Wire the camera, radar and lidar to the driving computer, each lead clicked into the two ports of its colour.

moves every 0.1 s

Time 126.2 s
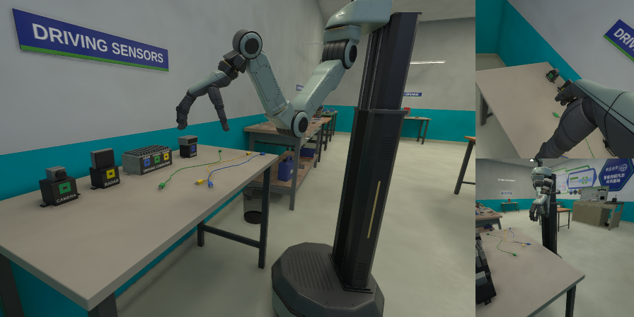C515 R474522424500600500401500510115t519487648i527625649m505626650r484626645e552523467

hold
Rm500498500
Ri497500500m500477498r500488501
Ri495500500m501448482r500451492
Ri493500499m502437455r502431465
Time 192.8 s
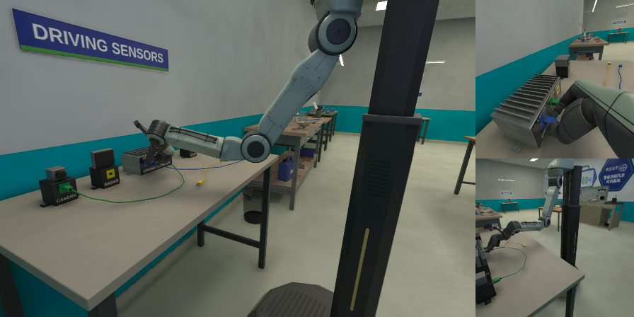C515 R406572495441576527541499591003t521540648i522570650m509554575r487552567e516541445

R495501499500502500500t504525491i505474489
R490500498500504500500i501472487
R488500498500504500500i501472487
R490502500500503500500t506525491i505473489
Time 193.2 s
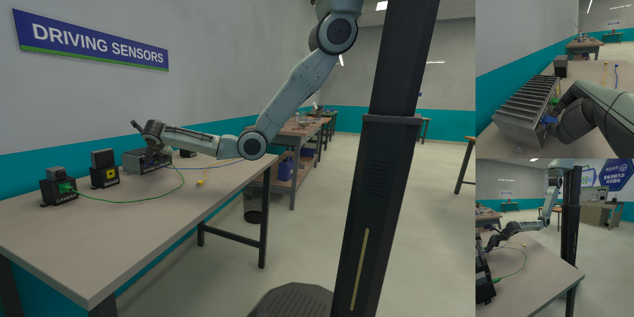C515 R405572495442576530545499589002t519541648i521571650m509554575r487552568e512539445

R491502500500502500500
R491502500
hold
R491501500t504524490
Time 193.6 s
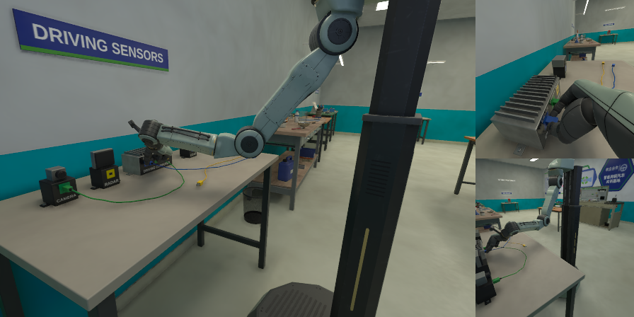C515 R404572495444576532548499588001t519543648i523572650m509554575r487552568e510537445

hold
hold
R498501500
R502501500
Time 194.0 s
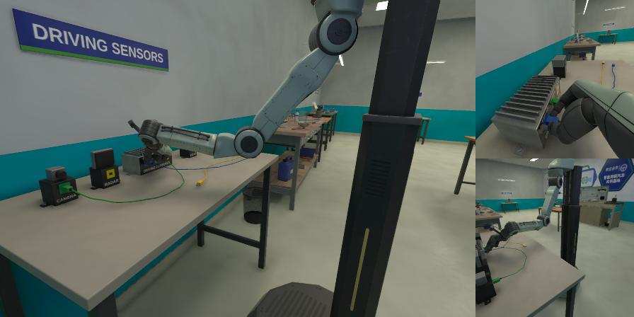C515 R404572495444576532548499588001t517544647i523573651m509554575r487552568e510538445

R502500500
hold
R501500499
hold
hold
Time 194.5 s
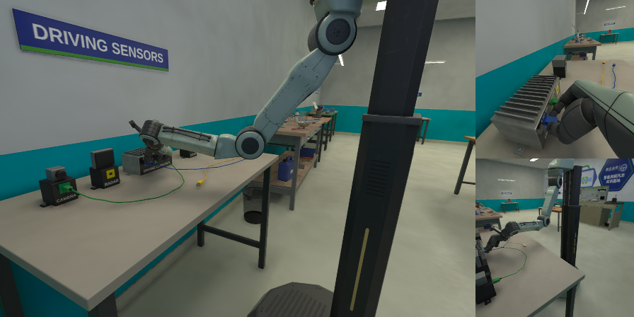C515 R405572495443576531547499588001t519543647i524572651m509554575r487552568e511538445

Rt502513496i501485495
Rt499500500i500499500
Rt500499500i500501500
hold
Rt500500499i500500499
Rt500499500
Rt500495500i500504500m500500501
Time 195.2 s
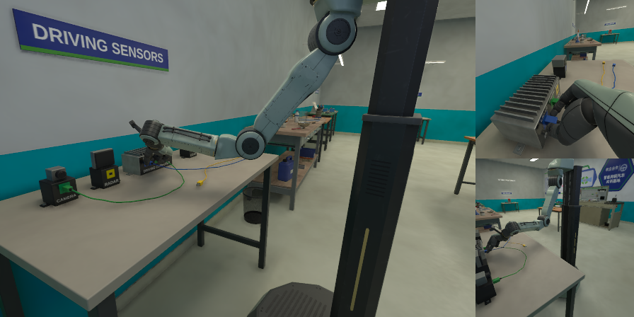C515 R405572495443576531547499588005t519540647i524575650m509554575r487552568e512538445

Rt500491501i498508500m500499506r500498505
Rt501488501i497511499m500499507r500497508
Rt501488501i497510499m499500507r500497508
Ri498506500m499500507r500499506
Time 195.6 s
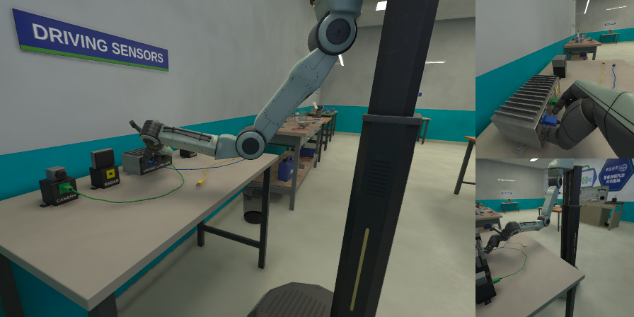C515 R405572495443576531547499588020t519530648i521584650m509553582r487549574e512538445

Rm500499506r500500504
Ri499500500m500500503
Rm500500502
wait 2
R502497500m500500501
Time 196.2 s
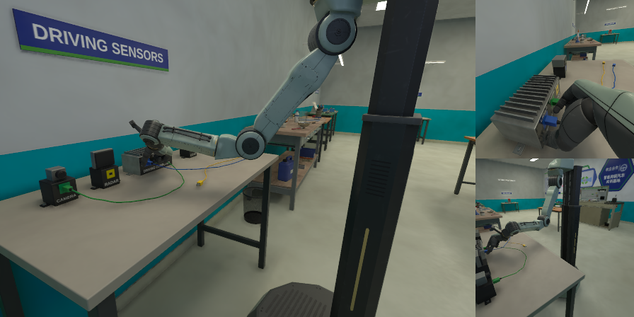C515 R405572495443576531547499588027t520524649i519589650m508552589r487549579e512538445

R504493498
R508489497500497500500
R513484496500492500500
R517481496500488500500
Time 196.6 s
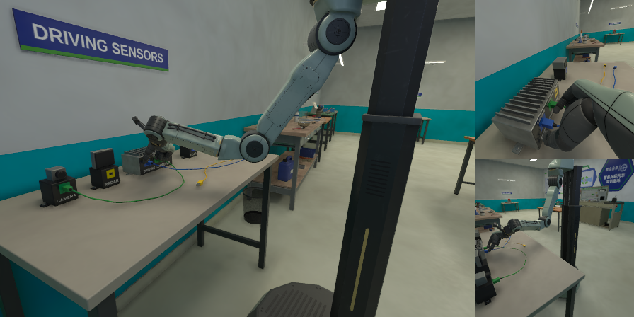C515 R407568494442576529544499590027t520524649i519589650m508552589r487549579e517542445

R519482497500484501500
R520484498500482501500
R521486497500482500500
R522487497500482500500
